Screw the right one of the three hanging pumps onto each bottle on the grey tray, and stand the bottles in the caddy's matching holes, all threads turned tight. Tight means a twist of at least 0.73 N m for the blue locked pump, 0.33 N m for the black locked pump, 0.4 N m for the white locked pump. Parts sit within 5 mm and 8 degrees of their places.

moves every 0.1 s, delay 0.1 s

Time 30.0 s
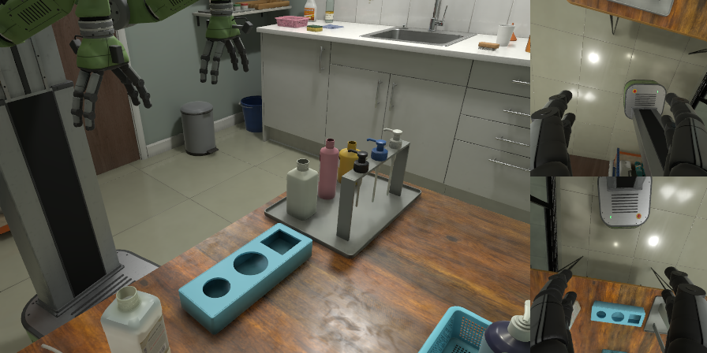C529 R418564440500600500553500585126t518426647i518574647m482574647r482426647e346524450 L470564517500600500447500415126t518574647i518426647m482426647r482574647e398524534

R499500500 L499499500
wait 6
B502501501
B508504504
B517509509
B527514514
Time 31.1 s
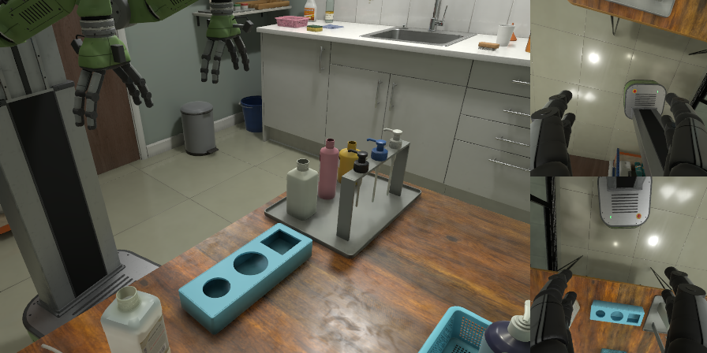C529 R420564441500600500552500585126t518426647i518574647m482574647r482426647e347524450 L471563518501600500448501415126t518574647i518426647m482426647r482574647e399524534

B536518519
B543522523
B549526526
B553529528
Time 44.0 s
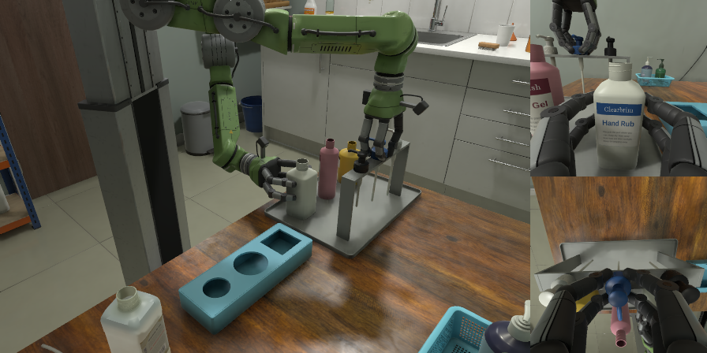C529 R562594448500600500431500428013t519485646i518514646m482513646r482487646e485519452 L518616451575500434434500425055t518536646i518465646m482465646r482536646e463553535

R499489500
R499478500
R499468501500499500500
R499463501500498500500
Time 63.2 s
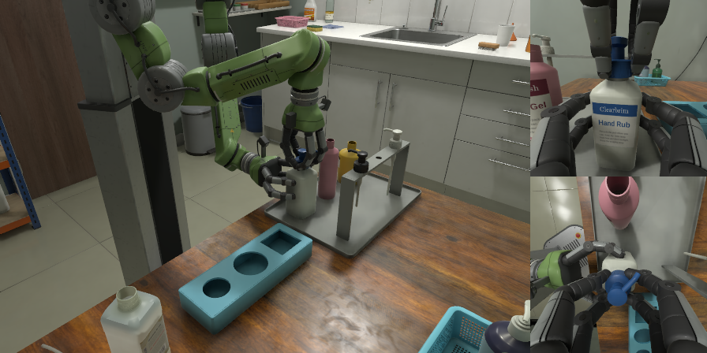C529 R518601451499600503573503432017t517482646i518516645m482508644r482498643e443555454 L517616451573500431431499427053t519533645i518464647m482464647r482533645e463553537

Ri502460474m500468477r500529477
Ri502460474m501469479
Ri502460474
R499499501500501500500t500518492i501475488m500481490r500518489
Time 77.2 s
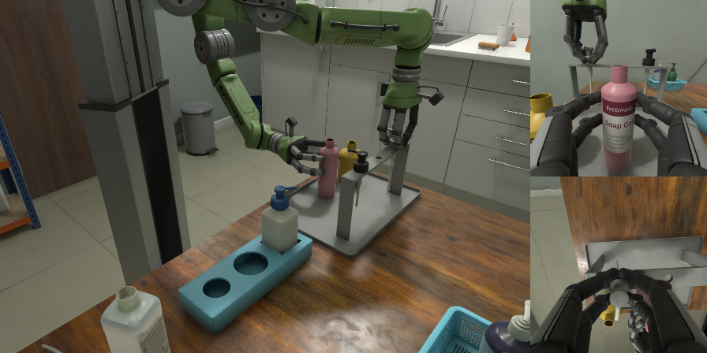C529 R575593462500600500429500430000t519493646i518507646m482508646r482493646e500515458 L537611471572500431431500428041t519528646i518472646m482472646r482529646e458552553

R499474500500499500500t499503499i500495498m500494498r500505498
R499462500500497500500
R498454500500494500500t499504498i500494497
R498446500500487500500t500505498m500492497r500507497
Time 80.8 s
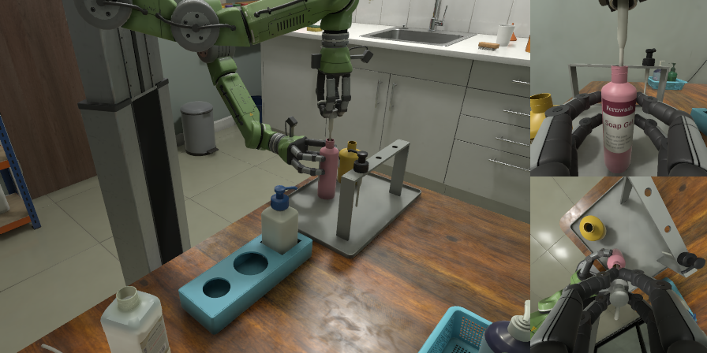C529 R537578470501600495519495402000t519494646i518507647m482508647r482492647e461525460 L537611471572500431431500428041t519528646i518472646m482472646r482529646e460551551

R499526500500497500500t499506497i500492496m500491496r500509496e498517500 Le500499500
R499522500
R499519500
R499515500
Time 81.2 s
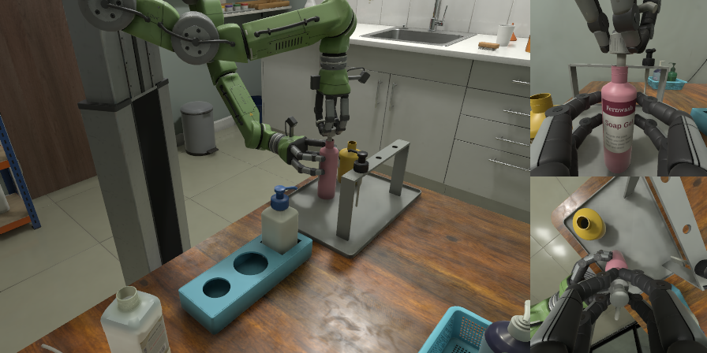C529 R537589470501600495523495403000t519494646i518507646m482508646r482493646e461531460 L537611471572500431431500428041t519528646i518472646m482472646r482529646e460551551

R499511500
R499509500
R498509500
R499505500
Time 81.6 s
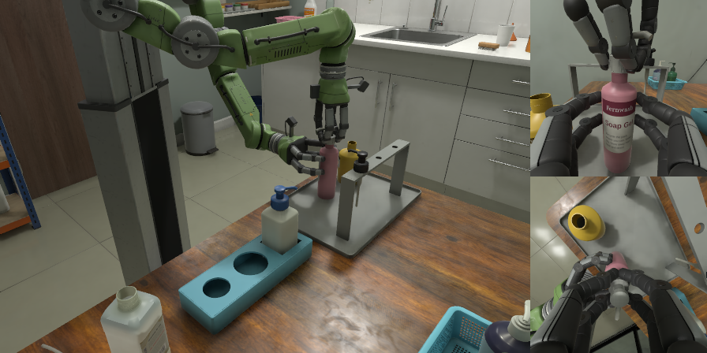C529 R537595470501600495523495403000t519494646i518507646m482507646r482493646e460534460 L536611471572500431431500428041t519528646i518472646m482472646r482529646e460551551

hold
hold
R498500500500508500500
R498501500500517500500
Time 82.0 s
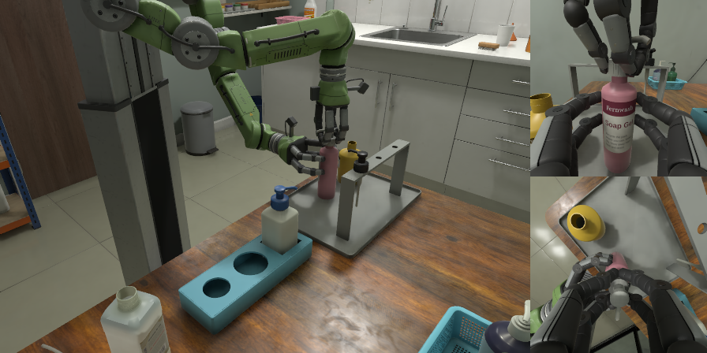C529 R537595470501600495522495403000t519494646i518507646m482507646r482494646e460534460 L536611471572500431431500428041t519528646i518472646m482472646r482529646e460551551

R498501500500527500500
R498500500500537500500
R498500501500548500500
R499500501500555500500
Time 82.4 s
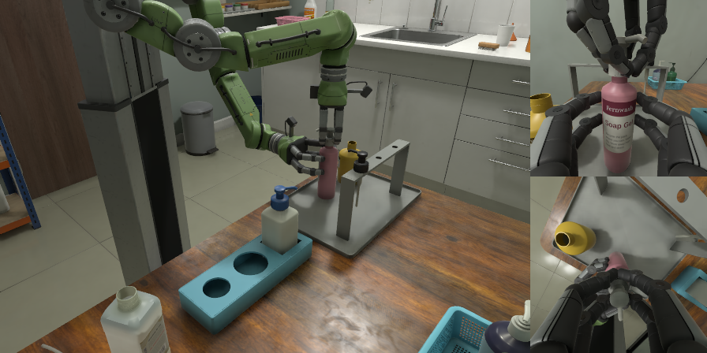C529 R537595471499600495478495403000t519494646i518505645m482507646r482495646e461535460 L536611471572500431431500428041t519528646i518472646m482472646r482529646e460551551

R499501501500558500500
R499500501500559500500
R499500501500559500500
R499500501500559500500
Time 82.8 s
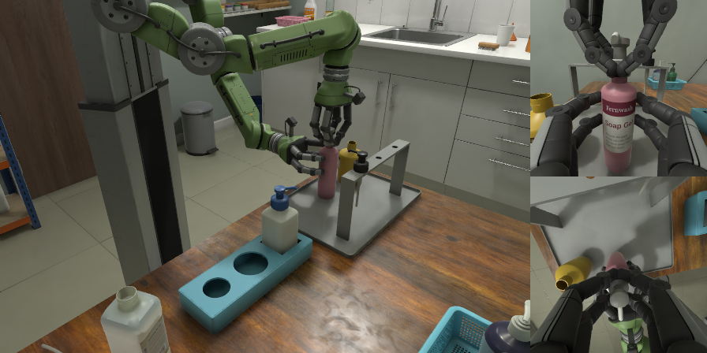C529 R537595471496600497413495451000t519494646i518505645m482507646r482495645e463537460 L536611471572500431431500428041t519528646i518472646m482472646r482529646e460551551

R500500500500559500500
R500501500500560500500
R500501500500559500500
R500500501500559500500
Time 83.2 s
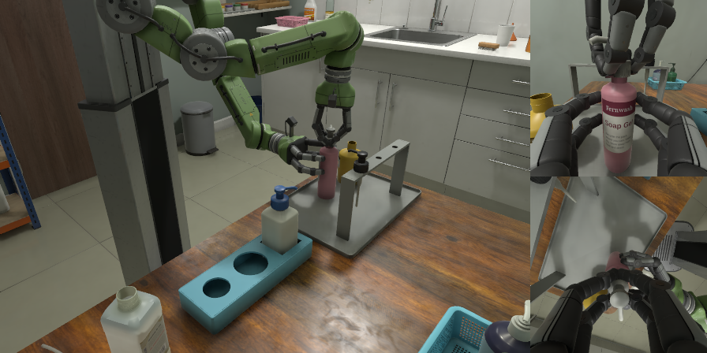C529 R537595471495600501406495533000t519494646i518505645m482507646r482495645e464540459 L537611471572500431431500428041t519528646i518471646m482472646r482528646e460551551

R500500500500559500500
R500500500500560500500
R500500500500559500500
R500500500500559500500
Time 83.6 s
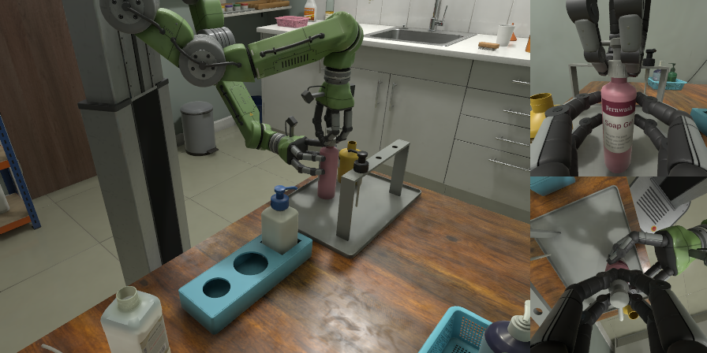C529 R538595471497600504463495593000t519494646i518504645m482507646r482495645e464543459 L537611471572500431431500428041t519528646i518471646m482472646r482528646e460551551

R500500499500559500500
R500500499500559499500
R500500499500559499500
R499500500500559500500
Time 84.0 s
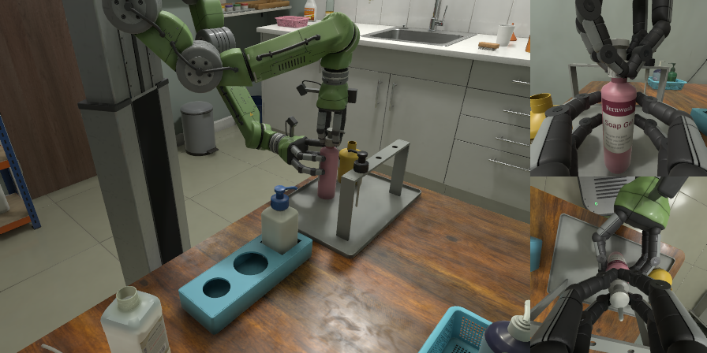C529 R538596471501600504545496589000t519494646i518504645m482507646r482495645e462546458 L537611471572500431431500428041t519528646i518471646m482472646r482528646e460551551

R499500499500559500500e496501500
R499500499500558500500
R499500499500550499500
R499500500500541499500
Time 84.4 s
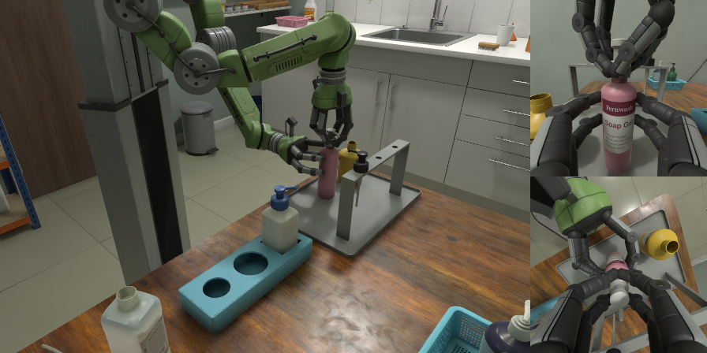C529 R538596470504600502596496527000t519494646i518504645m482507646r482495645e460547458 L537611471572500431431500428041t519528646i518471646m482472646r482529646e460551551

R499500500500529500500
R499500500500519500500
R499500499500509500500
hold
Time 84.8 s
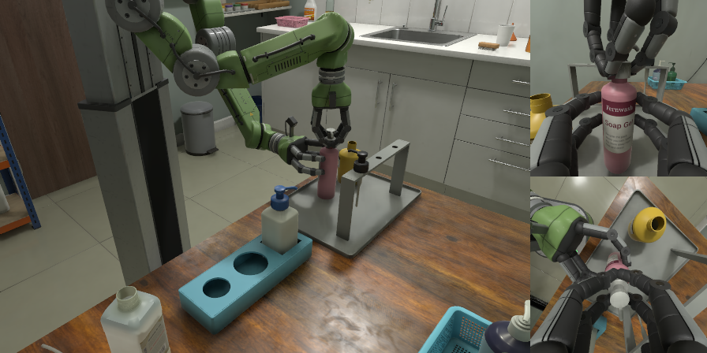C529 R537596470505600500599495489000t519494646i518504645m482507646r482495645e460548459 L537611471572500431431500428041t519528646i518472646m482472646r482529646e460551551

hold
hold
Rt500503498i500497498m500494497r500504498
Rt500495500i500506500m500503499r500495500
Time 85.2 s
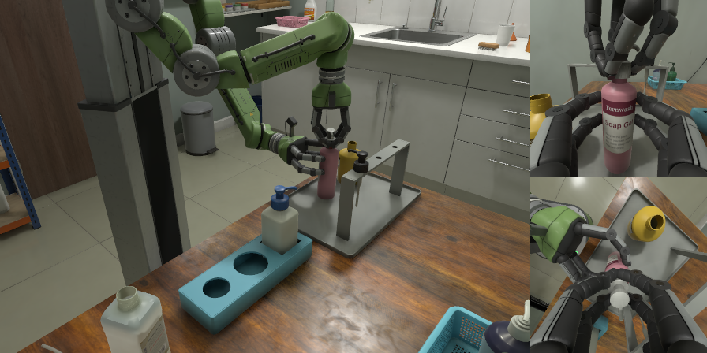C529 R537596470504600500599496489000t519494646i518504645m482507646r482495645e460548459 L537611471572500431431500428041t519528646i518472646m482472646r482529646e460551551

R499500500500499500500t500486501i500515502m500513501r500485501
R499500500500498500500t500484501i500518502m500515501r500482501
R500499500500496499500t500485501i500519502m500516501r500481502
R500499500500494499500t500494500m500508500r500491501
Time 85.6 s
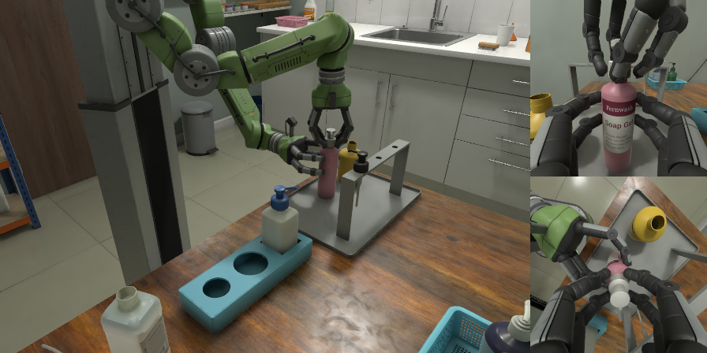C529 R537596470504600500600496491022t519480647i518518646m482519647r482481646e460548459 L537611471572500431431500428041t519528646i518472646m482472646r482529646e460551551

R499499500500487500500i500504500m500503500r500497500
R499499500501479500500i500499500
R500499500501467500500m500499500r500501500
R500500501501457500500i500499500
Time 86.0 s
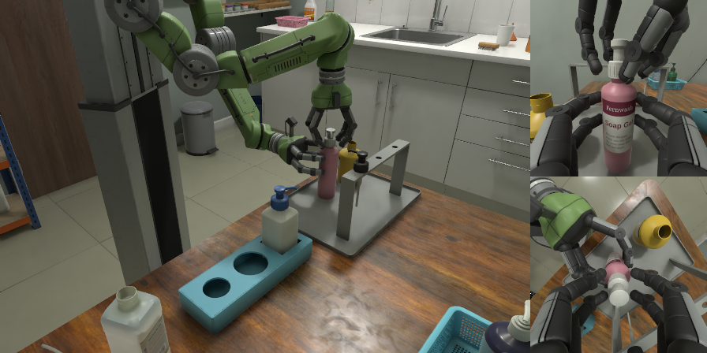C529 R538596470505600502599495515032t519476647i518524646m482524647r482476646e460548458 L537611471572500431431500428041t519528646i518472646m482472646r482529646e460551551

R499500500501449500500
R499500500501445500500
R499500500501443500500
R500499501502443500500
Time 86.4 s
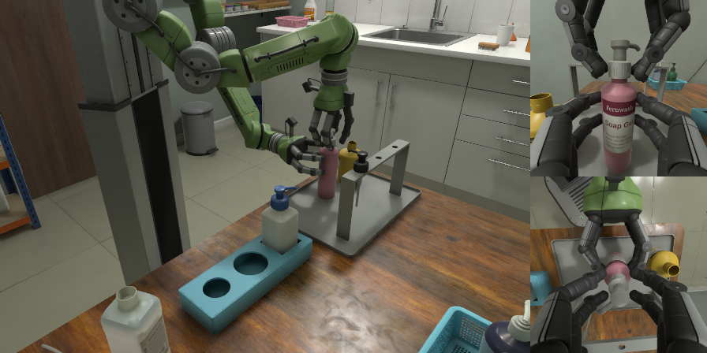C529 R538596470502600506563495578031t519476647i518523646m482524647r482477647e461546458 L537611471572500431431500428041t519528646i518472646m482472646r482529646e460551551

R500499501502443500500
R499499501501443500500
R499500501501442500500
R499500501500442500500
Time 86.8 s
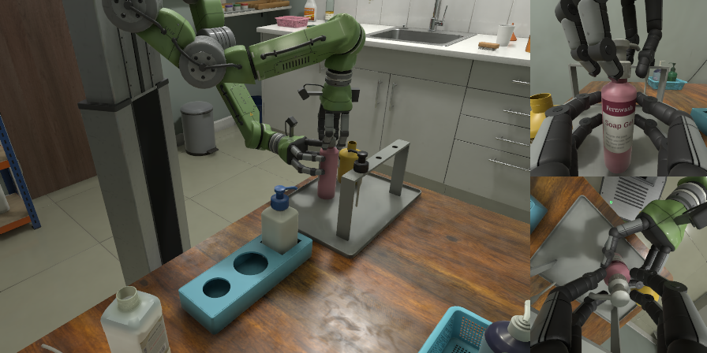C529 R538596471496600507486492599031t519476647i518523646m482524647r482477647e464543458 L537611471572500431431500428041t519528646i518472646m482472646r482529646e460551551

R499499501500443499500
R498499501500443500500
R498499501500443500500
R499499500500443500500
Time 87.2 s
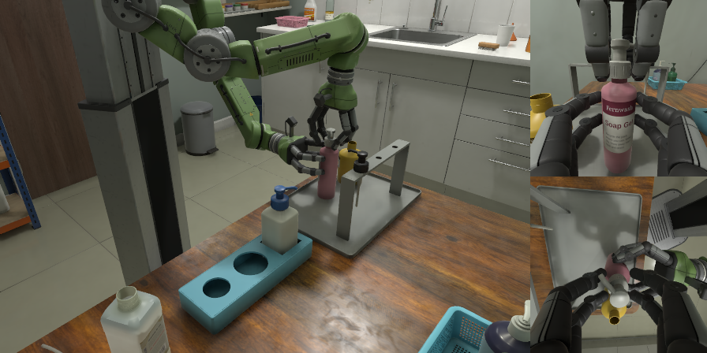C529 R537596471491600501412492547031t519476647i518523646m482524647r482477647e467539459 L537611471572500431431500428041t519528646i518472646m482472646r482529646e460551551

R498499500500443500500
R498500500500442500500
R498500500500442499500
R498499500500443499500
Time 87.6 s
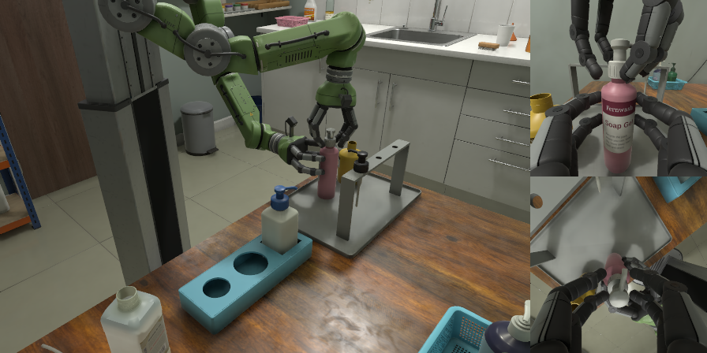C529 R537596471493600495403492476031t519476647i518523646m482524647r482477647e466537460 L537611471572500431431500428041t519528646i518472646m482472646r482529646e460551551

R498499500500443500500
R498500499500444500500
R499500499500452500500
R500500500500461500500
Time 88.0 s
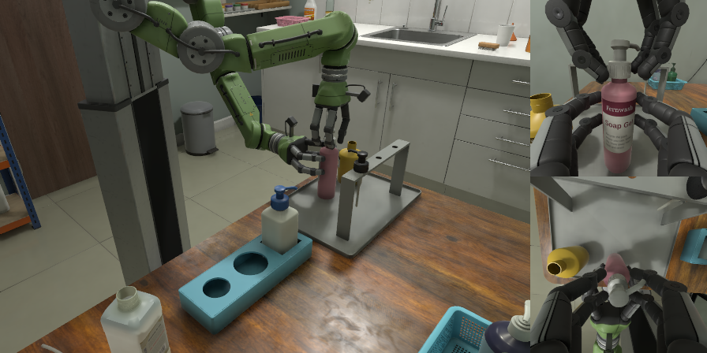C529 R537596470499600492450492414031t519476647i518523646m482524647r482477647e463536461 L537611471572500431431500428041t519528646i518472646m482472646r482529646e460551551

R500499500500472500500
R500499500500481500500
R500499500500491500500
hold
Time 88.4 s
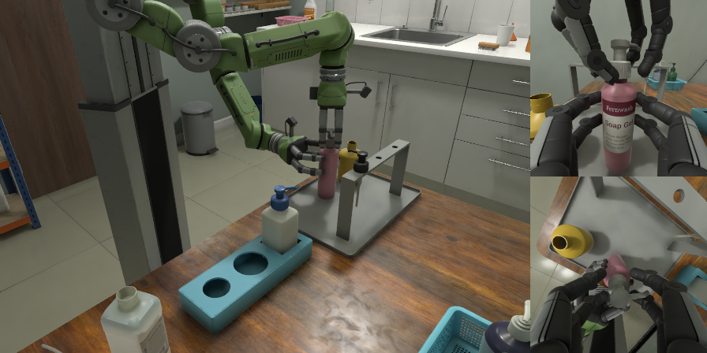C529 R537596471501600492485492401031t519476647i518523646m482524647r482477647e461535460 L537611471572500431431500428041t519528646i518472646m482472646r482529646e460551551

hold
Rt500503500i500498500m500497500r500503500
R499499501t500505500i500495500m500495500r500505500
R499498501500501500500t500505500m500495500r500505500
R499498501500502500500t500505500i500495500m500495500r500505500
Rt500505500i500495500m500495500r500505500
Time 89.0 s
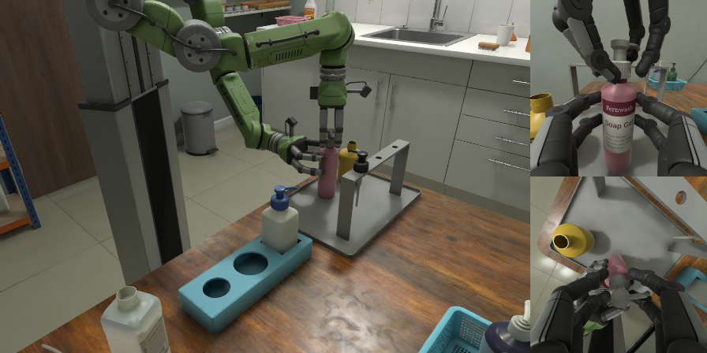C529 R537596471501600492485492401023t519480647i518520646m482520647r482480647e461535460 L537611471572500431431500428041t519528646i518472646m482472646r482529646e460551551

Rt500505500i500495500m500495500r500505500
Rt500505500i500495500m500495500r500505500
Rt500505500i500495500m500495500r500505500
Rt500505500i500495500m500495500r500505500
